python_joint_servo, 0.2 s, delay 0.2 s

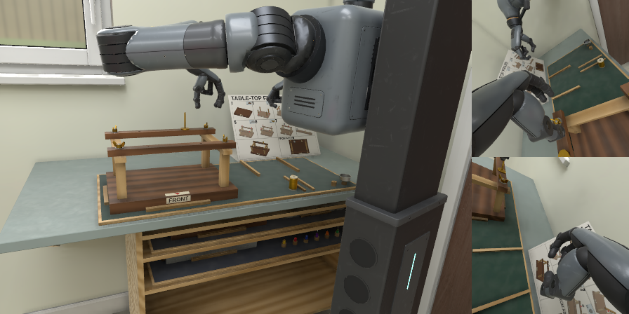R joints 15 82 -17 128 76 -56 12, 520 -261 240, -1 0 -100, 83 56 0, 14, tips 17 26 108, 26 68 109, 6 44 75, -13 40 66. L joints 60 63 -48 113 106 -69 -34, 515 81 276, 1 1 -100, 3 100 1, 59, tips 17 -9 124, 27 -85 124, 6 -85 125, -13 -40 66. Torso joints 709. Base. Camera -419 670 432, 76 -58 -29, -60 -80 4
right.servo_j([0.261, 1.434, -0.293, 2.227, 1.330, -0.980, 0.208])
right.gripper.move(0.014)
right.move_thumb(0.017, 0.026, 0.108)
right.move_index(0.026, 0.068, 0.109)
right.move_middle(0.006, 0.044, 0.075)
right.move_ring(-0.013, 0.040, 0.066)
left.servo_j([1.046, 1.106, -0.842, 1.974, 1.854, -1.202, -0.600])
left.gripper.move(0.059)
left.move_thumb(0.017, -0.009, 0.124)
left.move_index(0.027, -0.085, 0.124)
left.move_middle(0.006, -0.085, 0.125)
left.move_ring(-0.013, -0.040, 0.066)
torso.move(0.709)
base.move(0.000, 0.000, 0.000)

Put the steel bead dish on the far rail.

right.servo_j([0.259, 1.434, -0.294, 2.227, 1.327, -0.978, 0.208])
right.move_thumb(0.017, 0.025, 0.108)
right.move_ring(-0.013, 0.041, 0.066)
left.servo_j([1.090, 1.009, -0.989, 2.236, 1.541, -1.046, -0.115])
left.gripper.move(0.060)
left.move_thumb(0.017, -0.008, 0.123)
torso.move(0.710)
